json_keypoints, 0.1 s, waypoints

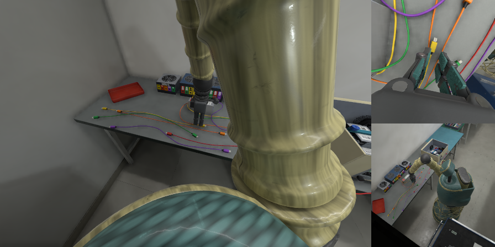R 513 -315 51, 0 1 -100, -79 62 1, 21. Base. Head -27 46. Camera 121 -36 527, 62 -31 -72, -45 -89 0
{"arm": {"points": [513.6, -315.8, 171.2, 529.6, -327.9, 51.0, 496.9, -302.3, 51.3]}, "base": [0.0, 0.0, 0.000], "head": [-0.469, 0.810]}

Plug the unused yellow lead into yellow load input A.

{"arm": {"points": [520.2, -319.4, 147.1, 536.0, -331.1, 26.9, 503.1, -305.7, 27.3]}, "head": [-0.466, 0.810]}
